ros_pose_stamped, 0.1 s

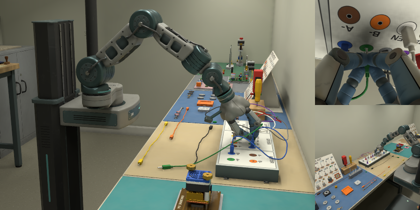R 652 -155 77, 54 16 -83, 36 84 40, 6, tips 0 -8 156, 9 0 157, 0 16 155, -18 0 155. Base. Camera 618 -1551 525, -21 95 -24, 98 22 1
pose: {position: {x: 0.6515, y: -0.1547, z: 0.0769}, orientation: {x: 0.236, y: 0.927, z: 0.150, w: 0.251}}
gripper: {position: 0.0056}
thumb: {thumb_x: 0.0000, thumb_y: -0.0083, thumb_z: 0.1560}
index: {index_x: 0.0089, index_y: 0.0000, index_z: 0.1569}
middle: {middle_x: 0.0000, middle_y: 0.0164, middle_z: 0.1549}
ring: {ring_x: -0.0184, ring_y: 0.0000, ring_z: 0.1548}
base: {forward: 0.0000, left: 0.0000, turn_left: 0.000}

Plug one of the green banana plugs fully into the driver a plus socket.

pose: {position: {x: 0.6534, y: -0.1544, z: 0.0738}, orientation: {x: 0.236, y: 0.928, z: 0.148, w: 0.247}}
gripper: {position: 0.0000}
thumb: {thumb_x: 0.0000, thumb_y: 0.0137, thumb_z: 0.1410}
index: {index_x: -0.0251, index_y: 0.0000, index_z: 0.1299}
middle: {middle_x: 0.0000, middle_y: -0.0126, middle_z: 0.1349}
ring: {ring_x: 0.0106, ring_y: 0.0000, ring_z: 0.1358}
